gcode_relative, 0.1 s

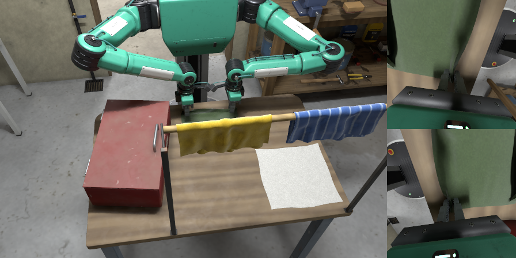R 389 -90 13, 4 -1 -100, 100 0 4, 13. L 395 107 13, 4 1 -100, -100 1 -4, 14. Base. Camera 1380 -193 1091, -63 9 -77, 14 99 0

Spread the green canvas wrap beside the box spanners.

T1 G91 G1 X2.0 Y-0.1 Z0.1 A0.1 B0.2 C0.0 S9.8
T2 G91 G1 X1.4 Y0.7 Z-0.1 A0.1 B-0.3 C0.4 S9.4
